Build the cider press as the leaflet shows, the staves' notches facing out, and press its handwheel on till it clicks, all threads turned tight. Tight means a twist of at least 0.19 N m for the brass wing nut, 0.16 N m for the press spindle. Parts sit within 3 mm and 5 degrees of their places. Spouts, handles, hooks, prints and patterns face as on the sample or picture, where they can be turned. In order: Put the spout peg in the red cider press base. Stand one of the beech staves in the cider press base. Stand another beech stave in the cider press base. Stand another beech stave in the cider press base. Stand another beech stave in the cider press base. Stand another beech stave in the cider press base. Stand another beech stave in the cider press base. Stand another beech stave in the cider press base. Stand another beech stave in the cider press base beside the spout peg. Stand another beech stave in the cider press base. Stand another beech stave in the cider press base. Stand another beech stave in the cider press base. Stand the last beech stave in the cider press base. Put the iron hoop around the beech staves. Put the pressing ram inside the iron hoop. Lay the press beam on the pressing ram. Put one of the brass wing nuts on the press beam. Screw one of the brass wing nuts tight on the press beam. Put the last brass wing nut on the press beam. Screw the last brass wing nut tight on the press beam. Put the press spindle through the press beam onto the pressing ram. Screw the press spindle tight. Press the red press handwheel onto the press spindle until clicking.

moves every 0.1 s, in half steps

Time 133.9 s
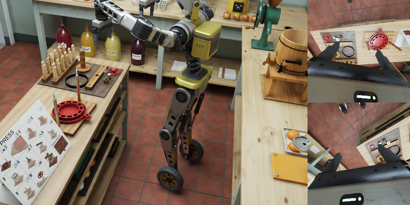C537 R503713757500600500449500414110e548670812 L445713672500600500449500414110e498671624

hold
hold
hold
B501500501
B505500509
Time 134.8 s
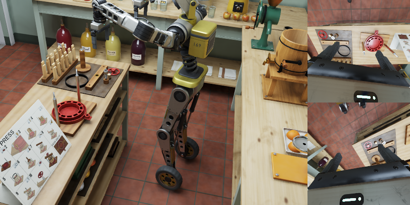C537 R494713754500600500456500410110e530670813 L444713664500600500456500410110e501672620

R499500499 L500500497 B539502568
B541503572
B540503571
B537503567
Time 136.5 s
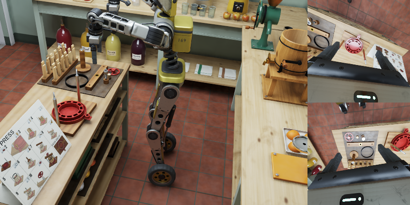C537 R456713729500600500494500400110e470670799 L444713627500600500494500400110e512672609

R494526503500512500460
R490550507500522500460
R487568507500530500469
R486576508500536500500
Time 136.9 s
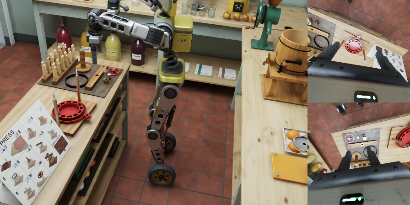C537 R454723730500600500479500402040e469674801 L444713627500600500494500400110e512672609

R486578508500538500500
R487580510500538500500e492522508
R487578510500538500500
R487576507500540500500
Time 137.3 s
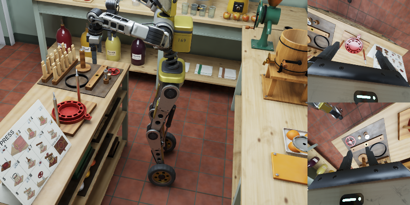C537 R452738732500600500455500410040e466679803 L444713627500600500494500400110e512672609

R487574507500540500500
R489574506500538500500
R490574507499538501500
R490574507499538501500
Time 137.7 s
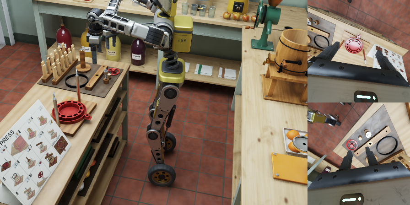C537 R449757734500600500429500430040e464686803 L444713627500600500494500400110e512672609

R490572507500540500500e490528493
R492574506500540500500e490526490
R492574506500538500500
R492576506500538500500
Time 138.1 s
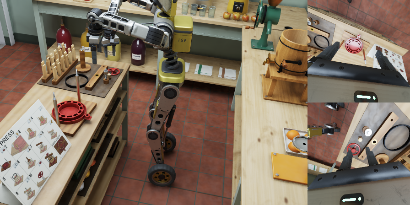C537 R447773735500600500411500454040e462693801 L444713627500600500494500400110e512671609

R490578504500538500500
R493580504500540500500
R493580504500538500500
R494578503500536503500
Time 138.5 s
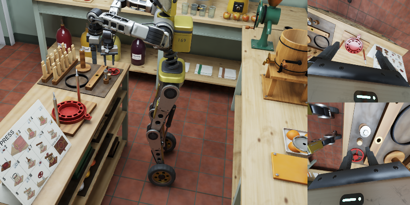C537 R445790736501600500402501481040e459702799 L444713627500600500494500400110e512671609

R497574503500534503500
R499556501500526500500
R500536500500516500500e497516489
R500518500
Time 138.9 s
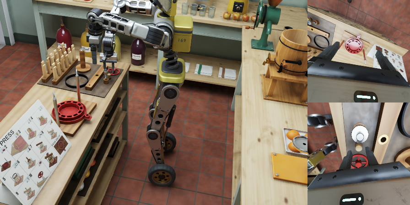C537 R445802736500600500400500500040e459709796 L444713627500600500494500400110e512672609

hold
hold
hold
R500512500499500499500
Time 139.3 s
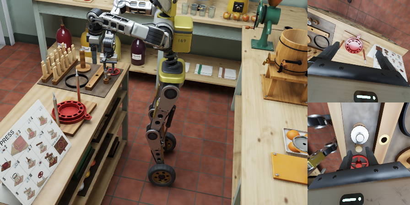C537 R445803736500600500400500501040e459709796 L444713627500600500494500400110e512672610

R500526500
R500532500
R500530500
R501518499
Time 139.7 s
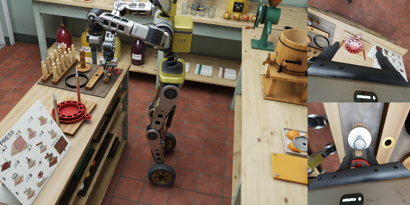C537 R445810736501600500400501501040e459714795 L444713627500600500494500400110e512672610

R500506500
hold
R500500500500500500460
R500500500
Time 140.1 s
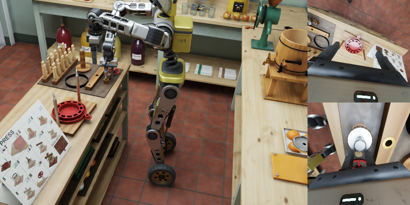C537 R445810736500600500400500501021e459714794 L444713627500600500494500400110e512672610

hold
hold
R500498500
R500486500
R499470504
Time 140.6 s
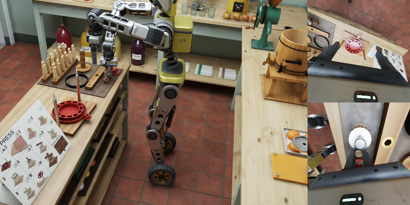C537 R445808736500600500400500501020e459714795 L444713627500600500494500400110e512672610

R494454523500502500500
R489444545500504500500
R482450572500506500500
R476464592500506500500
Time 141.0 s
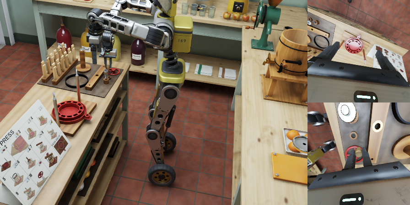C537 R442798748500600499400500504020e461706805 L444713627500600500494500400110e512672610

R474478602501506499500
R473488603501506499500e532484572
R473494600500506500500e534488565
R477498590500504500500e531494554
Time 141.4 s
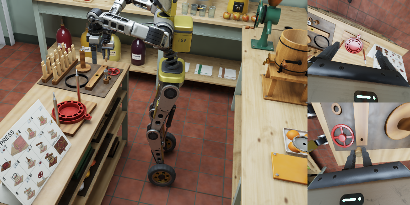C537 R436795770500600499400500509020e468702821 L444713627500600500494500400110e512671609

R484500566500504500500
R487500541
R493500518
hold
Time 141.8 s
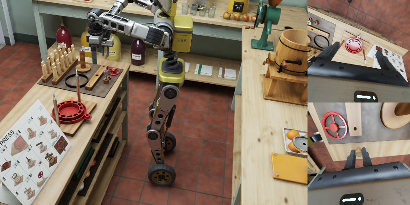C537 R434795778500600499400500510020e472702827 L444713627500600500494500400110e512672609

R500500500
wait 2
B500500504
B500500510
B500500518
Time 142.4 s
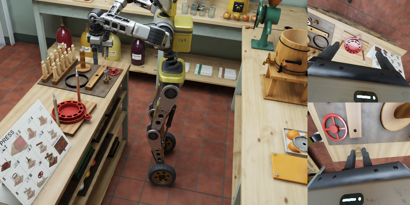C537 R433795776500600499400500509020e470702826 L445713626500600500495500400110e514671609

B500500526
L501500499 B500500533
B500500540
B500500546
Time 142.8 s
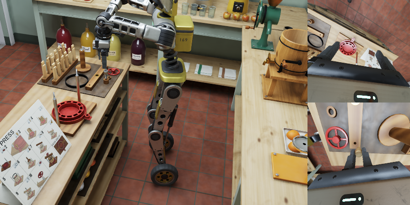C537 R429795764500600499400500497020e461702819 L457713616500600500507500400110e525672607

B500500552
R500500497 L501500499 B500500558
B500500564
B500500568
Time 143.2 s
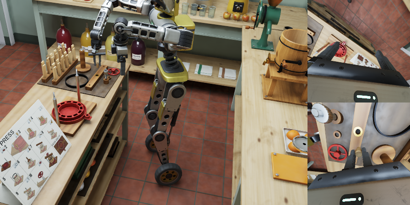C537 R424795743500600499402500480020e447702803 L479713602500600500524500403110e546672606

B500500572
B500500576
B500500579
B500500582
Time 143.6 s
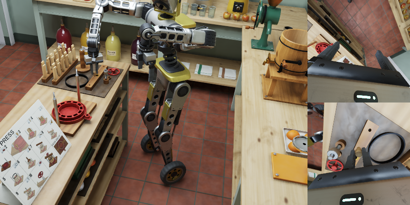C537 R423795719501600500408500460020e432702780 L505713592500600500543500410110e574672610

B500500583
B500500584
B500500584
B500500584
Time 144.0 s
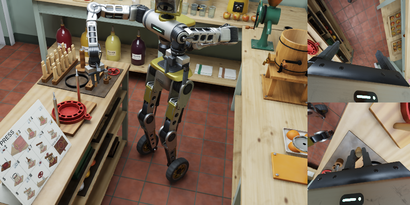C537 R431795686501600500423500436020e422702751 L544713587500600500567500426110e602672622

L501500501 B500500583
B500500582
B500500579
B500500576
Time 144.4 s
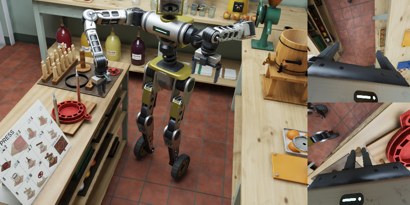C537 R444795660501600500441500419020e420702721 L578713592500600500583500444110e626672640

B500500572
B500500568
L499500499 B500500563
B500500557
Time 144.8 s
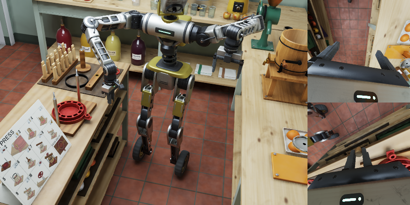C537 R459795642501600500458500409020e424702696 L604713602500600500592500462110e642672659

B500500551
B500500546
B500500539
R499500501 B500500532
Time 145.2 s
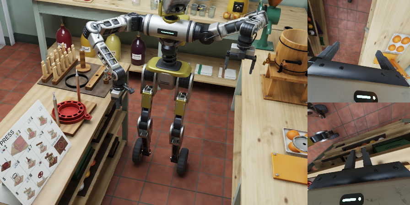C537 R471795632501600500470500405020e430702680 L620713612500600500597500474110e651672674

B500500525
R497500500 L499500499 B500500518
L497500497 B500500510
hold
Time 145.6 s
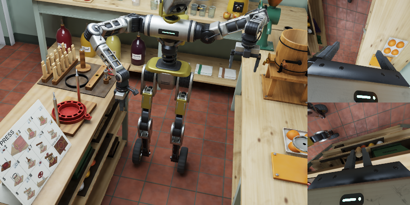C537 R475795629501600500475500403020e432702674 L625713615500600500598500479110e653672680

hold
hold
hold
R487498499
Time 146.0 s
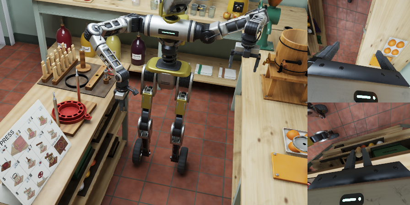C537 R475795629501600500475500403020e432702674 L625713615500600500598500479110e653671680

R469496497500502500500
R439492493500504500500
R415488491500504500500e465508538
R400488490500506500500e459512549
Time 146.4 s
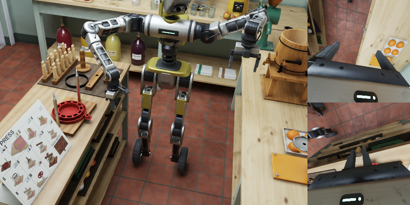C537 R460793628501600500472500404020e427703680 L625713615500600500598500479110e653671680

R393492491500508500500e466516542
R391496490500508503500e473508538
R391500490500506503500
R397510490501506501500
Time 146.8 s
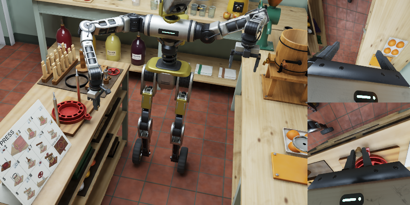C537 R440792626500600500467500405020e421705688 L625713615500600500598500479110e653671680

R411518490500506500500
R439524493
R469524497499502501500
R490516499
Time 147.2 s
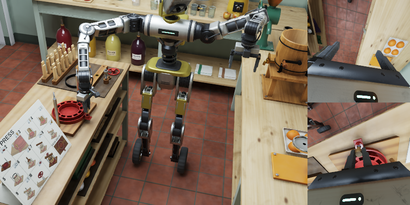C537 R426797625500600500464500407020e420709689 L625713615500600500598500479110e653671680

hold
hold
hold
R501508499
R503518500
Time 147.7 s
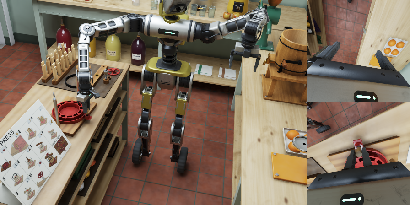C537 R426799625500600500464500407020e421710689 L625713615500600500598500479110e653671680

R503524500
R500526500
R500526500
R500526500
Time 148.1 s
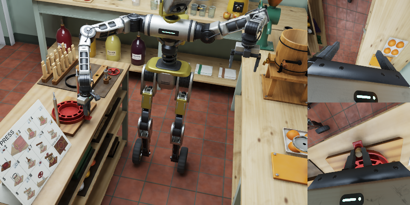C537 R426802624500600500464500407020e421712687 L625713615500600500598500479110e653671680

R500524500
hold
hold
hold
R501522501
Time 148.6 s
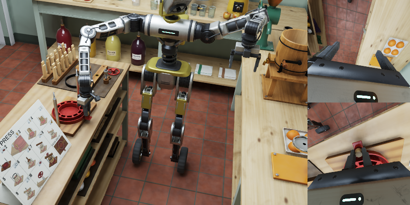C537 R426803624500600500464500407020e422713687 L625713615500600500598500479110e653671680

R500526500
R500530500
R501528501
hold
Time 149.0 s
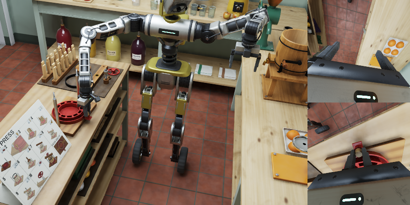C537 R426804624500600500464500407020e422713686 L625713616500600500598500479110e653671680

hold
R500520503
R500512503
R501504501
R501496501
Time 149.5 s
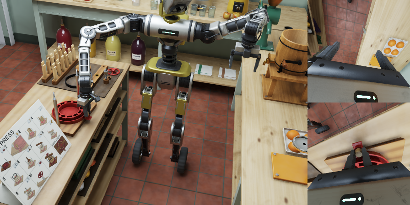C537 R426804624500600500464499407020e422713687 L625714615500600500598500479110e653671680

R501494501
hold
hold
R501494501500500500516
hold
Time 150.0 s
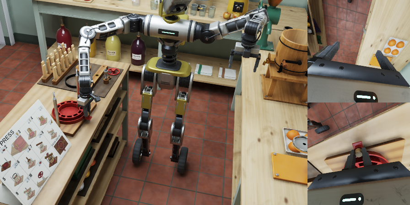C537 R426804624500600500464499407026e422713687 L625713615500600500598500479110e653671680

hold
R500500500
R499494499
R500482500
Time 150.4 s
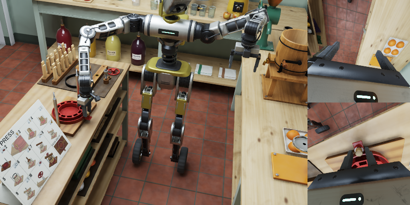C537 R426803625500600500464500407036e421712688 L625713615500600500598500479110e653671680

R500456500e493472507
R500430500
R500408500
R500398500
